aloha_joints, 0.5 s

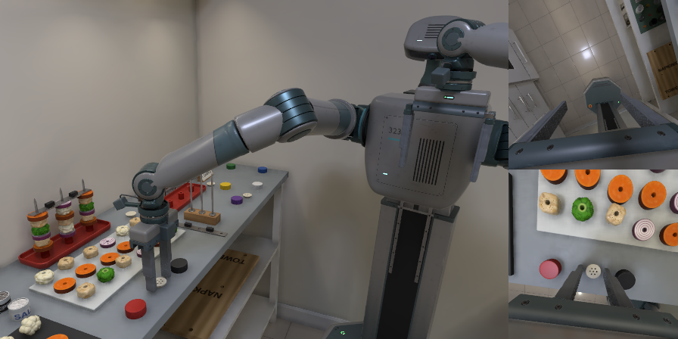R joints 104 -10 128 73 -116 -62 21, 704 -413 19, 0 0 -100, -96 -28 0, 50. L joints 115 29 -71 130 -53 98 -73, 350 95 329, 0 0 -100, 0 -100 0, 128. Torso joints 710. Base. Camera 1161 208 563, -76 -56 -32, -60 80 2
[2.015, 0.502, -1.235, 2.261, -0.916, 1.712, -1.267, 1.00, 1.811, -0.174, 2.230, 1.280, -2.020, -1.074, 0.371, 0.39, 0.710, 0.000, 0.000, 0.000]

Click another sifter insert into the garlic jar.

[2.015, 0.502, -1.235, 2.261, -0.916, 1.712, -1.267, 1.00, 1.809, -0.173, 2.229, 1.276, -2.021, -1.076, 0.373, 0.24, 0.710, 0.000, 0.000, 0.000]
